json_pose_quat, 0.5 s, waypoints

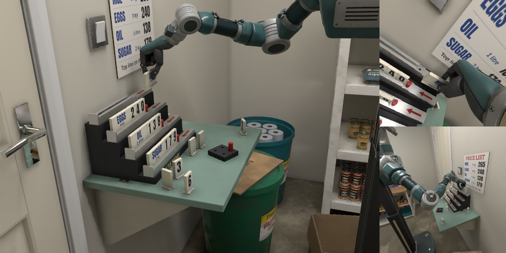R 621 -159 1033, 15 0 -99, 99 -2 15, 0, tips 15 37 124, 16 56 125, 6 45 63, -10 42 56, -22 42 51. Base. Camera 128 951 1331, 29 -88 -37, -95 -30 -4
{"arm": {"position": [0.621, -0.159, 1.033], "rotation": [0.053, 0.713, 0.697, 0.055], "gripper": 0.000, "thumb": [0.015, 0.037, 0.124], "index": [0.016, 0.056, 0.125], "middle": [0.006, 0.045, 0.063], "ring": [-0.010, 0.042, 0.056], "little": [-0.022, 0.042, 0.051]}, "base": [0.000, 0.000, 0.000]}

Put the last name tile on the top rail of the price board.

{"arm": {"position": [0.660, -0.160, 1.027], "rotation": [0.054, 0.725, 0.684, 0.054], "thumb": [0.016, 0.049, 0.120], "index": [0.018, 0.045, 0.121]}}
